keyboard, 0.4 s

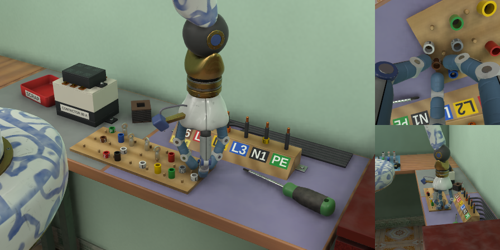R 30 503 763, 0 100 0, -8 0 100, 18, tips 0 -17 147, 15 8 146, -15 9 147. Base. Camera 1243, 0 48 88, 100 -1 0

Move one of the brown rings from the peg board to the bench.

> f1 x10 thumb 0 6 0 index -4 -2 1 middle 4 -3 1
